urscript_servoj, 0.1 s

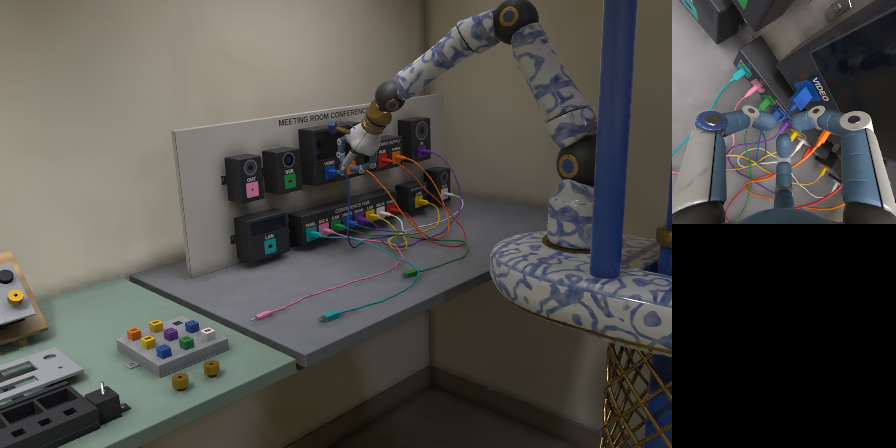R joints 12 27 30 101 -56 23 121, 672 89 216, 65 1 -76, 33 -90 27, 19, tips 0 -18 132, 15 9 132, -16 9 132. Torso joints 513. Base. Camera -556 1262 526, 71 -65 -26, -69 -73 -5
servoj([0.2106, 0.4728, 0.5149, 1.7650, -0.9844, 0.3929, 2.1205])
rq_move(220)
set_thumb([0.000, -0.018, 0.132])
set_index([0.015, 0.009, 0.132])
set_middle([-0.016, 0.009, 0.132])
set_torso([0.513])
set_base([0.000, 0.000, 0.0000])

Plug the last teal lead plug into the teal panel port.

servoj([0.3049, 0.3729, 0.6100, 1.9197, -0.9154, 0.3130, 1.9928])
rq_move(221)
set_thumb([0.000, -0.017, 0.132])
set_middle([-0.015, 0.009, 0.132])
